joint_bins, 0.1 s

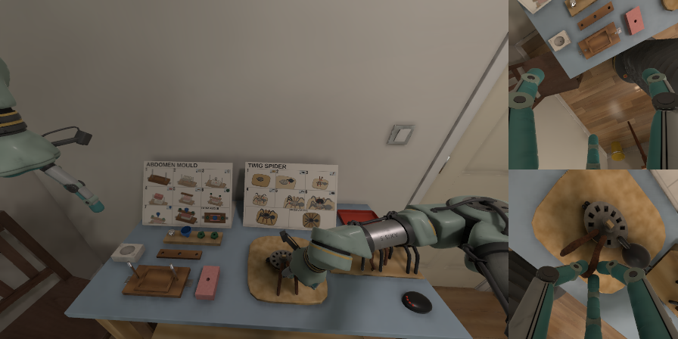R joints 89 39 -105 136 -148 92 -28, 407 -125 97, 30 10 -95, 23 -97 -3, 14, tips 0 -17 147, 12 7 147, -12 7 146. L joints 148 66 -118 105 -116 140 -106, 368 400 396, 0 0 -100, 0 -100 0, 142, tips 0 82 147, 71 -41 147, -71 -41 147. Torso joints 366. Base. Camera 116 2 627, 87 1 -50, 1 -100 0

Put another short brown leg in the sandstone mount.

127 128 127 128 126 128 128 0 128 128 128 128 128 128 128 128 128 128 128 128 128 128 128 128 255 128 128 128 128 128 128 128 128 128 128 128 128 128
